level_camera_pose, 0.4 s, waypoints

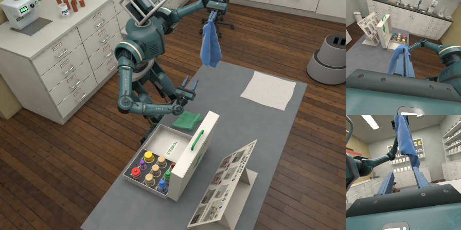R 28 1148 1319, 46 -42 78, 86 1 -50, 52. L 142 866 1471, -46 37 -81, -87 1 50, 2. Base. Camera 1343, -6 74 67, 100 8 0
R507787580546458578586501450052 L536717618454537419413501550002 B500500500

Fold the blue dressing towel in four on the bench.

L535716618454538419413501550002 B500501500
